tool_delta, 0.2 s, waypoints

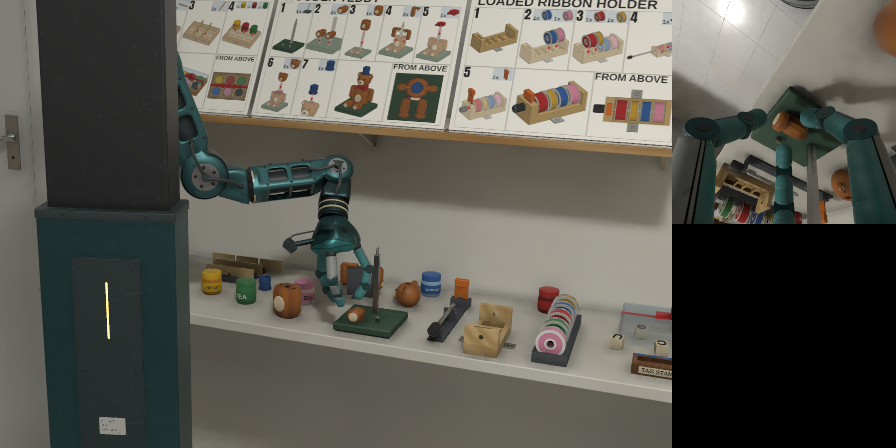R 29 568 1677, 18 98 -9, 28 4 96, 40, tips 0 -29 152, 24 14 153, -24 14 152. Base. Camera 641, 1 24 97, 100 -2 0

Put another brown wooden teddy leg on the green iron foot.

R545511467505491475508t500496500i504502500m497502500
